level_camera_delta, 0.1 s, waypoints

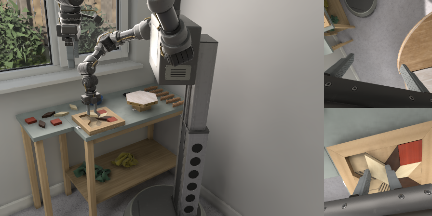R -393 836 1623, 0 100 0, 77 0 64, 36. L -282 289 947, 0 100 0, 16 0 -99, 110. Base. Camera 892, 3 43 90, 100 -6 0

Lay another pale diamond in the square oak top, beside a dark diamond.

R500505500500500500465 L500500500 B500500500
